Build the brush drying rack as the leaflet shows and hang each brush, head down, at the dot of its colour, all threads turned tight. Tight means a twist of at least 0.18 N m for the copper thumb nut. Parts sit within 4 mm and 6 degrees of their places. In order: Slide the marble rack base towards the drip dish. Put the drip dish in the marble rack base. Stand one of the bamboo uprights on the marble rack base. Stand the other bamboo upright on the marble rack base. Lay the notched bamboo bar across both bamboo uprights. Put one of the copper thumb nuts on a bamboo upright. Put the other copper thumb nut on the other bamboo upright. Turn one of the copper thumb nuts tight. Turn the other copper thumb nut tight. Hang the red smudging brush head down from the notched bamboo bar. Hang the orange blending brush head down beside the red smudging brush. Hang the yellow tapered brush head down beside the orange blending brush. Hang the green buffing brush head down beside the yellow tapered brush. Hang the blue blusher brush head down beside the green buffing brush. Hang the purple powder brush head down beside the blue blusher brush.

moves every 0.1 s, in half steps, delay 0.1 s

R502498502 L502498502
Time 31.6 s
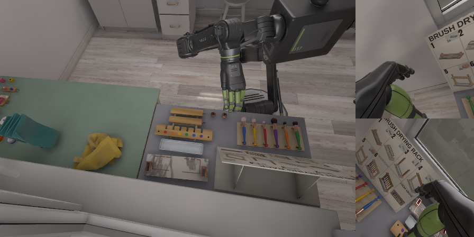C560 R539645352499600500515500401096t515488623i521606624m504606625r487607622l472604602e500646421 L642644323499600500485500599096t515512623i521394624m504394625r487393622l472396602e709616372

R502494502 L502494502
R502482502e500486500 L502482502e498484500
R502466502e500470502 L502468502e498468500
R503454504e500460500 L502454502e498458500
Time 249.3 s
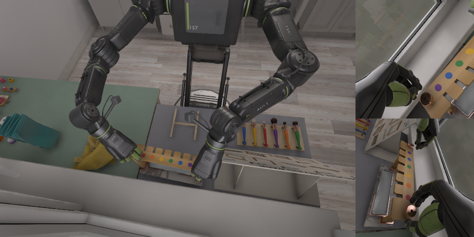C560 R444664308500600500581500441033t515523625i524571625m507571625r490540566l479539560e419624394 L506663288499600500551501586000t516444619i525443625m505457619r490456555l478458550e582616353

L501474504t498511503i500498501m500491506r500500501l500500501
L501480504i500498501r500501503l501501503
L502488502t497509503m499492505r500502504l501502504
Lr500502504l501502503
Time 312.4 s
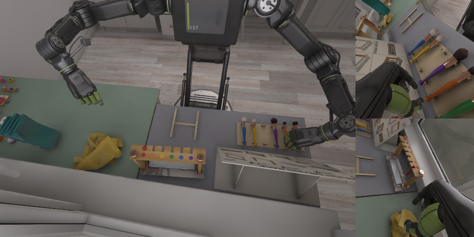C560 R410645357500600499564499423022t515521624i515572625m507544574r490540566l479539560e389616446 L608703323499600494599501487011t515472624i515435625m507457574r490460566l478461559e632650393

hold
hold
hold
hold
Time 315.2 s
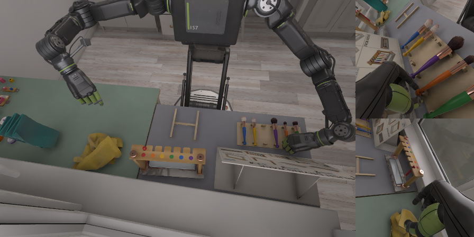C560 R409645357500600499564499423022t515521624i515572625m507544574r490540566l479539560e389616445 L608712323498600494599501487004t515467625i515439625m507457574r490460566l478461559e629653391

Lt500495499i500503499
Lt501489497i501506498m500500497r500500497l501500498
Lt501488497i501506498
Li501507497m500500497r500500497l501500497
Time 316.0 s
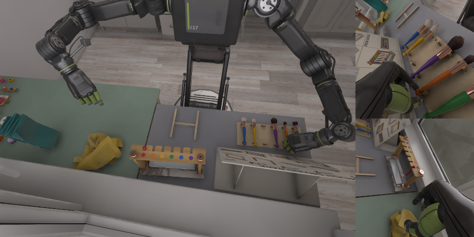C560 R409645356500600499564499423022t515521624i515572625m507544574r490540566l479539560e389616445 L608712323498600493599501487002t515465624i516440625m507456569r490460561l479460556e629653392

L502474512474500504500i501508498m500500497r500499497l500499498
L502468514468500505500
L502466516465500507500m500500497l500499498
L501466518463500508500m500500497r499499498l500499498
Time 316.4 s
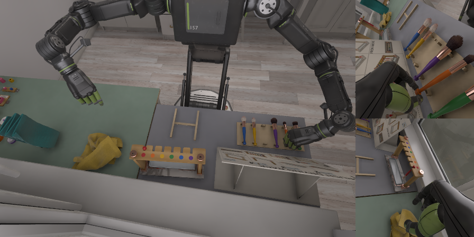C560 R409645357500600499564499423022t515521624i515572625m507544574r490540566l479539560e389616446 L608707324496597476599500487002t515465624i516440625m507456566r490460558l479460553e636652402

L501468520462500506500
L501468522462500506500
L502470526463500508500m500499499r500498499
L502472528463500508500
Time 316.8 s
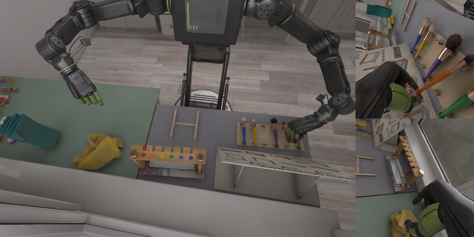C560 R409645357500600499564499423022t515521624i515572625m507544574r490540566l479539560e390616445 L608699327493586449599501487002t515465625i516440625m507456563r490459557l478459551e643650418

L505472530462500506500
L505474532462500506500
L505476534464500505500
L505476534464500505500
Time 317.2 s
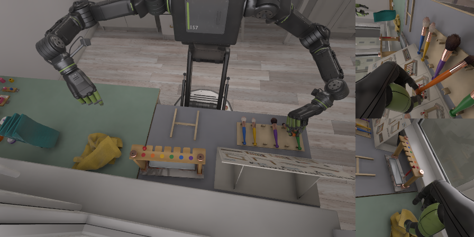C560 R409645357500600499564499423022t515521624i515572625m507544574r490540566l479539560e390616445 L609693332489568427599501486002t515465625i516440625m507455563r490457556l478459551e641655435

L505476534462500506500
L505472530462500506500
L503466522462500506500
L500460512462500506500
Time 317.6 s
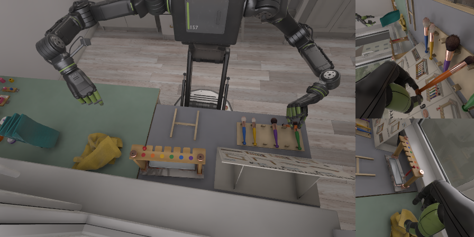C560 R409645357500600499564499423022t515521624i515572625m507544574r490540566l479539560e390616445 L610686339488545411599501487002t515465625i516440625m507455563r490457556l478459551e631664449

L494458503464500505500
L477460495470502505500
L455468495478504503500
L430478494486506504500e476518502
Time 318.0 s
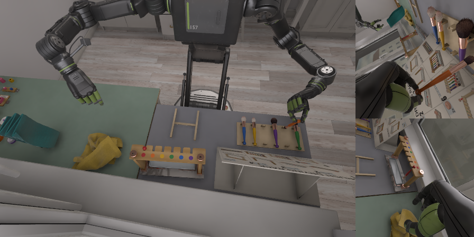C560 R409645357500600499564499423022t515521624i515572625m507544574r490540566l479539560e390616445 L608677340486520403599500486002t515465625i516440625m507455563r490457556l478459551e622671453

L410488495492506503500e480516499
L400492497494506501500e479514497
L398492497496508501500e481514493
L398494495496508503500e482516487
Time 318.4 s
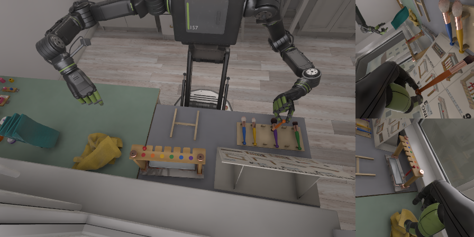C560 R409645357500600499564499423022t515521624i515572625m507544574r490540566l479539560e390616445 L590673338482512402598500482002t515465625i516440625m507455563r490457556l478459551e617675453

L398494495496506503500
L398494497498506500500
L398492497498508500500
L400492495496508503500
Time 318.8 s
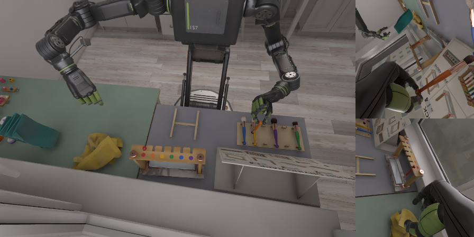C560 R409645357500600499564499423022t515521624i515572625m507544574r490540566l479539560e390616445 L567672337477510403597501477002t515465625i516440625m507455563r490457556l478459551e613678449

L400494495496508503500
L398494497498508500500
L398492497498508500500e446524464
L400492497496508503500e434526466
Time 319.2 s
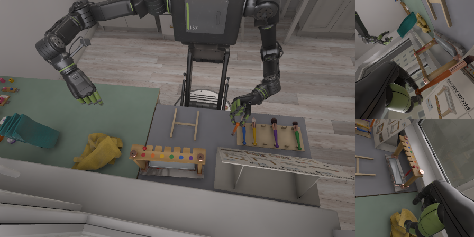C560 R409645357500600499564499423022t515521624i515572625m507544574r490540566l479539560e390616445 L541671335471507404596501471002t515465625i516440625m507455563r490457556l478459551e602685440

L400494495496508503500e438522465
L400494495498508500500e455514456
L400492497498508500500e468506448
L400494497496508501500e475504443
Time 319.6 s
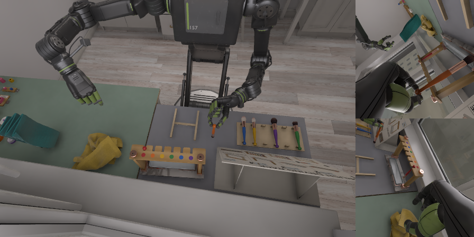C560 R409645357500600499564499423022t515521624i515572625m507544574r490540566l479539560e390616445 L518669334466505406594501466002t515465625i516440625m507455563r490457556l478459551e591688430

L400494497496506503500e474500437
L400494497498506502500e472496435
L398494497498508500500e465494432
L400494497496508501500e459490433
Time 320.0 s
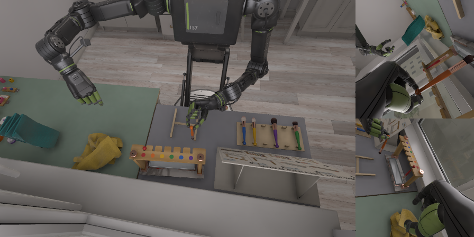C560 R409645357500600499564499423022t515521624i515572625m507544574r490540566l479539560e390616445 L495668332462502408592501462002t515465625i516440625m507455563r490457556l478459551e584688417

L400494497496508501500e449490441
L406494494498508502500
L413494487498506502500
L432494478498504500500
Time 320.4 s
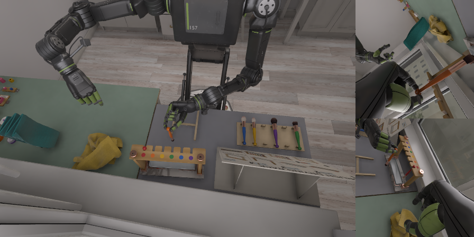C560 R409645357500600499564499423022t515521624i515572625m507544574r490540566l479539560e390616445 L476667331457500410590500457002t515465625i516440625m507455563r490457556l478459551e575686408

L457496468500504500500
L480496465
L495498470500502500500
L501498482
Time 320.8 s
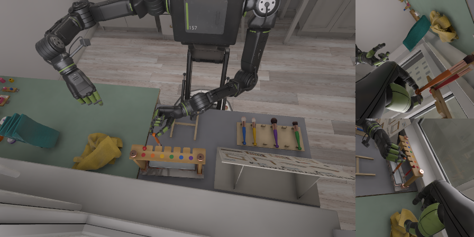C560 R409645357500600499564499423022t515521624i515572625m507544574r490540566l479539560e390616445 L464666324455499411589500455002t515465625i516440625m507455563r490457556l478459551e568681396

L503498493
hold
L502498502
hold
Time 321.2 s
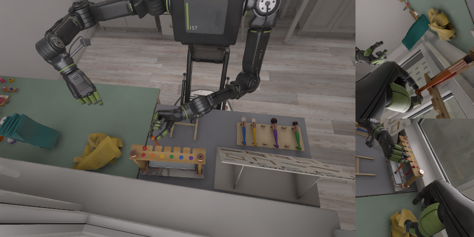C560 R409645357500600499564499423022t515521624i515572625m507544574r490540566l479539560e390616445 L464666322454499411589500454002t515465625i516440625m507455563r490457556l478459551e569680395

L504498497
L505498493
L504500487500500498500
L503502479e494492487
L502502475e495488481
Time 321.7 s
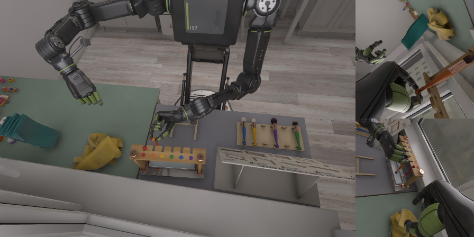C560 R409645357500600499564499423022t515521624i515572625m507544574r490540566l479539560e389616445 L464667320455499411589500455002t515465625i516440625m507455563r490457556l478459551e569679393

L500500476e500484474
L503500477500498498500e502482473
L501500482e503484477
L502500488500500500500e501488482
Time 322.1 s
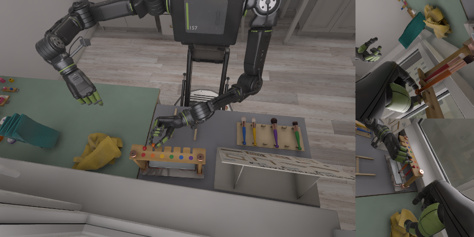C560 R409645356500600499564499423022t515521624i515572625m507544574r490540566l479539560e390616445 L464667314455499411589499455002t515465625i516440625m507455563r490457556l478459551e569675387

L503502493
L502500498
L502498500
hold
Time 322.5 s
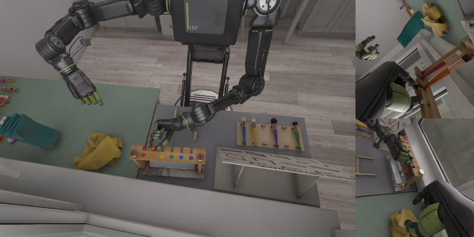C560 R409645357500600499564499423022t515521624i515572625m507544574r490540566l479539560e389616445 L464668312455500411589499455002t515464624i516440625m507455563r490457556l478459551e570675386

hold
hold
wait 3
Lt500496499i501504499
Lt500499500i500501500
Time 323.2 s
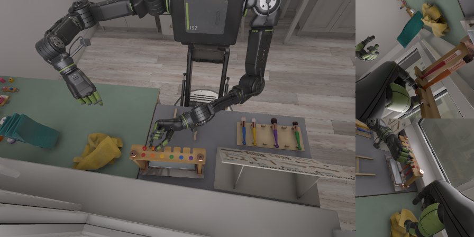C560 R409645357500600499564499423022t515521624i515572625m507544574r490540566l479539560e389616445 L464668312455500411589499455002t515465625i516439625m507455563r490457556l478459551e570675386

Lt500502500i500498500
Lt500504500i499496500
Lt500504500i499496500
Lt500505500i500497500m500500501
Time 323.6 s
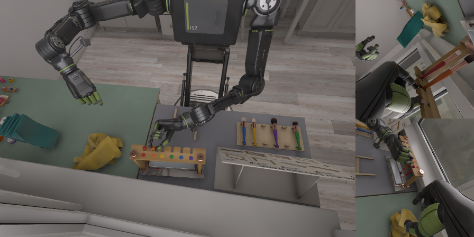C560 R409645357500600499564499423022t515521624i515572625m507544574r490540566l479539560e389616445 L464668312455500411589499455008t515468625i515436625m507455563r490457556l478459551e570675386

Li500499500m500500502r500501502l500501504
Lm499501507r500502506l500501503
Lm499501509r500501504l501502506
Lr500503504l501501504
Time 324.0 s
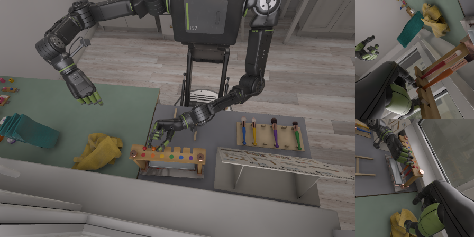C560 R409645357500600499564499423022t515521624i515572625m507544574r490540566l479539560e390616445 L464668312455500411589499455011t515471625i515434625m506456567r490459560l478460554e570675386

Lm500500505r500502504l501501504
hold
hold
Lr500499501l500500501
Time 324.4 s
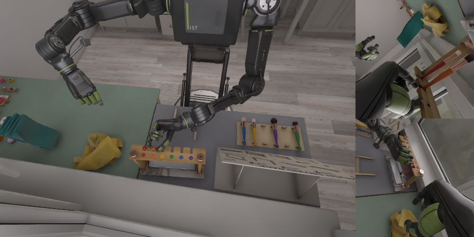C560 R409645357500600499564499423022t515521624i515572625m507544574r490540566l479539560e389616445 L464668312455500411589499455011t515471625i515434625m506457573r490461564l479461559e570675386

Lm500500501r500499501
Lr500499501
Lr500500501
L505496505r500500501
L508492511
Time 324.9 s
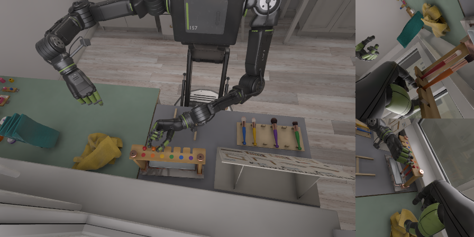C560 R409645357500600499564499423022t515521624i515572625m507544574r490540566l479539560e389616445 L464668312455500411589499455011t515471625i515434625m506457574r490460566l479461560e570675386

L514488522
L522484539
L536484551504500499500
L551490555510498498500
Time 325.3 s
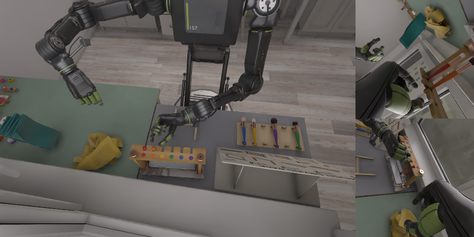C560 R409645357500600499564499423022t515521624i515572625m507544574r490540566l479539560e389616445 L467666318455500411589499455011t515471625i515434625m506457574r490460566l479461560e571678391

L565500545517496495500
L575510527525494492500e539514532
L579516512531494489500e557500503
L582518506535492489500e558494495
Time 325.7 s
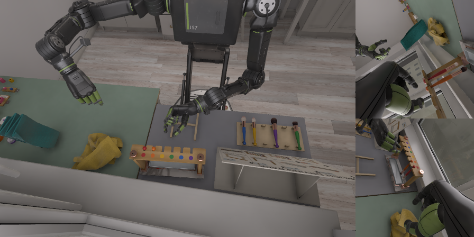C560 R409645357500600499564499423022t515521624i515572625m507544574r490540566l479539560e390616445 L482668327458516411591502458011t515471625i515434625m506457574r490460566l479461560e577684402

L583518503535492489500e549496501
L582520506535494489500e543494504
L582520506535494489500e542492500
L583520503535492489500
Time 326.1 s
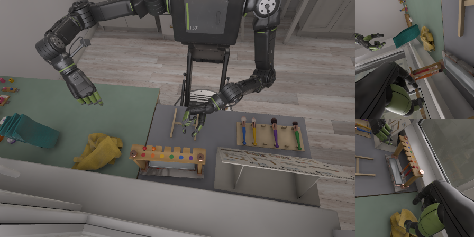C560 R409645357500600499564499423022t515521624i515572625m507544574r490540566l479539560e390616445 L500673328465542416593504463011t515471625i515434625m506457574r490460566l479461560e589683402

L583520501535492489500
L581520502535494489500
L581520500535494489500
L583520498535492489500e539480488
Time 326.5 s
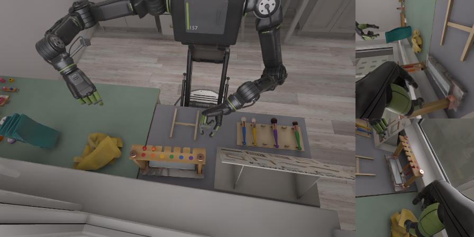C560 R409645357500600499564499423022t515521624i515572625m507544574r490540566l479539560e390616445 L520680329474568431595506470011t515471625i515434625m506457574r490460566l479461560e603678401

L582522496537492488500e535480489
L580522494537492488500e534476487
L580520494535494489500e532474485
L582522494535494489500
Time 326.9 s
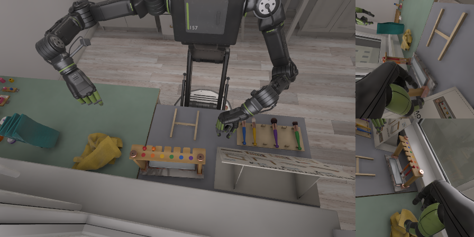C560 R409645357500600499564499423022t515521624i515572625m507544574r490540566l479539560e389616445 L536685329483584448597506476011t515471625i515434625m506457574r490460566l479461560e609674399

L582524494534492487500
L582522494534492487500
L582524494535494489500
L580530494533494491500
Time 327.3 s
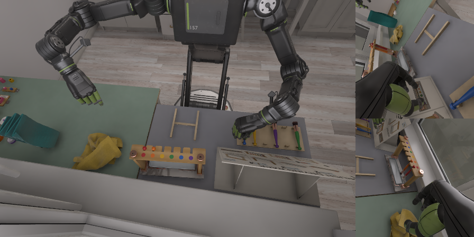C560 R409645357500600499564499423022t515521624i515572625m507544574r490540566l479539560e390616445 L554690328492595471598503483011t515471625i515434625m506457574r490460566l479461560e615669396

L576536494527494492500
L568546498517496493500
L555548500509498495500
L539540502
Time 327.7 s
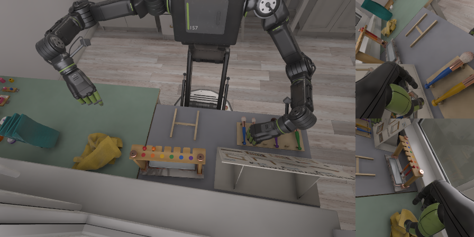C560 R409645357500600499564499423022t515521624i515572625m507544574r490540566l479539560e389616445 L570701328498599489599500486011t515471625i515434625m506457574r490460566l479461560e620665395

L523524503
L510510502
L502502502500500500500
hold
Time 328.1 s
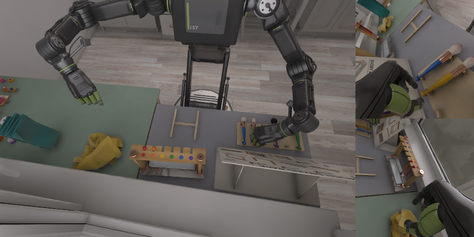C560 R409645357500600499564499423022t515521624i515572625m507544574r490540566l479539560e389616446 L573704328499599489599500486011t515471625i515434625m506457574r490460566l479461560e621665397

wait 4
L500498500
hold
hold
hold
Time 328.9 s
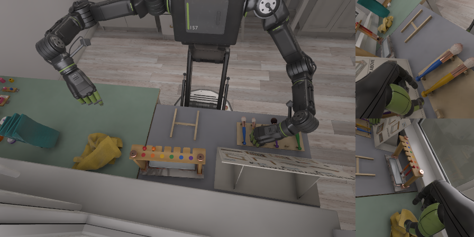C560 R409645357500600499564499423022t515521624i515572625m507544574r490540566l479539560e390616445 L573704328499599489599500486011t515471625i515434625m506457574r490460566l479461560e621665396

L500504502t500503500i500498500
L500510502
L500518500
L498522500
L498522500
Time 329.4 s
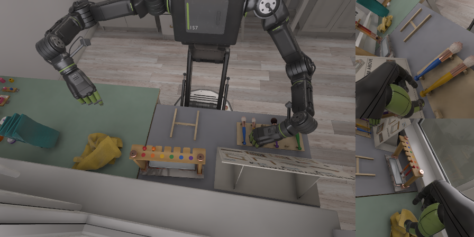C560 R409645357500600499564499423022t515521624i515572625m507544574r490540566l479539560e390616445 L573707328499599489599500486014t515474625i515433625m506457574r490460566l479461560e620666396

L500520500498500502500
L500512500
L500506502
L502502502
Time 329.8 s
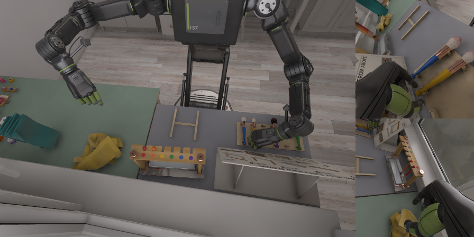C560 R409645357500600499564499423022t515521624i515572625m507544574r490540566l479539560e389616445 L572711328498599489599501486015t515474625i515433625m506457574r490460566l479461560e619667397

hold
hold
hold
Lt500493500i500505500
hold
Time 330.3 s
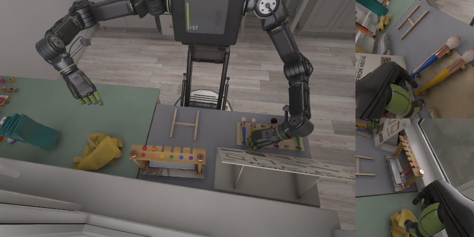C560 R409645357500600499564499423022t515521624i515572625m507544574r490540566l479539560e389616445 L573712328498599489599501486015t515474625i515433625m506457574r490460566l479461560e619667397

Li500505500
Lt500494500i500506500
Lt500495500i501505500
Lt500495500i501506500
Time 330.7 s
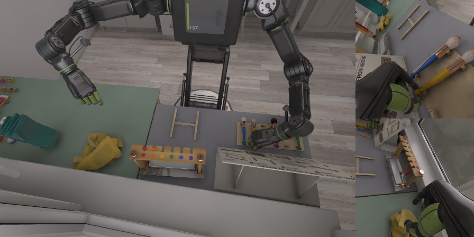C560 R409645357500600499564499423022t515521624i515572625m507544574r490540566l479539560e389616445 L573712328498599489599501486004t515467625i515439626m506457574r490460566l479461560e619667397

Lt500496498i500504498
Lt501492497i501509497m500500497r500499498l500500498
Lt501491496i501509496r500500497l501500497
Lt501490497m500500497
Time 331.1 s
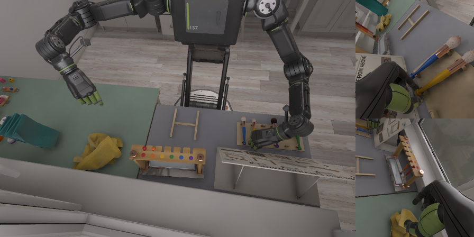C560 R409645357500600499564499423022t515521624i515572625m507544574r490540566l479539560e389616445 L573712328498599489599501486002t515466624i516441625m506457572r490460564l479461558e619667397

L500496502498500500500m500500497r500500497l501499497
L501490504492500501500m500500497r500500497
L501482506484500502500m500500497r500500497l500500498
L502476510476500504500m500500497r500500497l500500498
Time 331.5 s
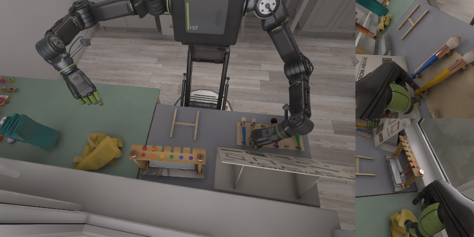C560 R409645356500600499564499423022t515521624i515572625m507544574r490540566l479539560e390616445 L572711328497599485599501486002t515465624i516440625m507456569r490460561l479460555e619667398

L504470514468500505500e522508549
L504468516466500505500m500500497r500499497l500499498
L503468518464500505500
L503466518465500507500m500500497l500499498
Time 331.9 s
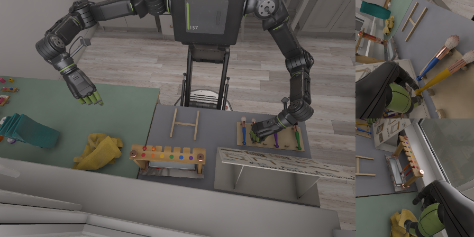C560 R409645357500600499564499423022t515521624i515572625m507544574r490540566l479539560e389616445 L573703330494591459599500486002t515465624i516440625m507456566r491459558l479460553e626668412

L503468520465500507500i501509498r499499499
L504468524464500505500
L504468528462500506500m500499498r499499499l500499499
L505468530462500506500
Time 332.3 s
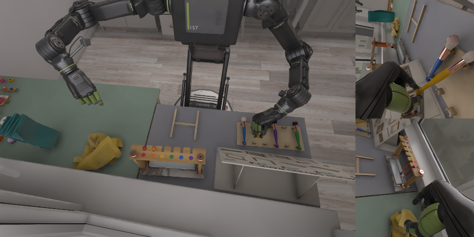C560 R409645357500600499564499423022t515521624i515572625m507544574r490540566l479539560e390616445 L573697333491579439599500486002t515465624i515440626m507456564r490458557l478459551e628669423

L503470532464500505500
L503472534464500505500r500499499
L505474536465500507500
L506474538465500507500e474504585
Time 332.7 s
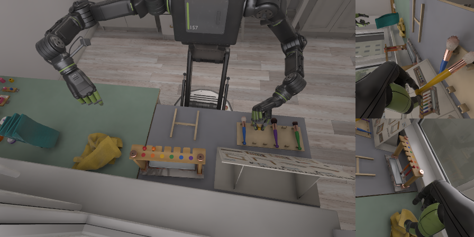C560 R409645357500600499564499423022t515521624i515572625m507544574r490540566l479539560e390616445 L574689340488556418599501486002t515465624i516440626m507455562r490458556l478458551e627669444

L505474534464500505500
L506470525464500505500
L504464516464500505500
L501456506462500506500
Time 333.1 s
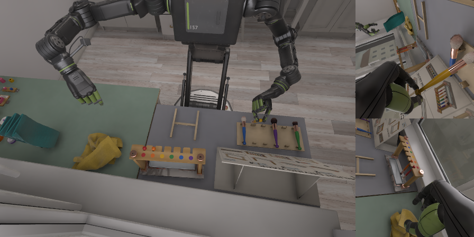C560 R409645357500600499564499423022t515521624i515572625m507544574r490540566l479539560e390616445 L575683346487535407599501486002t515465624i516440626m507455562r490457556l478458551e622670456

L492456499466500505500
L475462494472502504500
L452470489480506503500
L429482487488508502500
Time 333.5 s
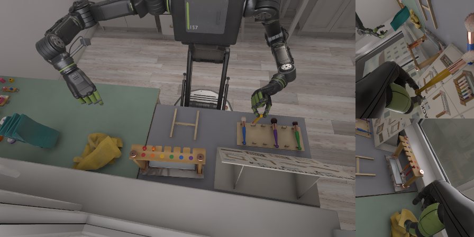C560 R409645357500600499564499423022t515521624i515572625m507544574r490540566l479539560e390616445 L571673345485512402599501485002t515465624i516440626m507455562r490457556l478458551e614673461

L413490485492508501500
L407492486496508501500
L405492486498510500500
L405494486498510502500e452532453
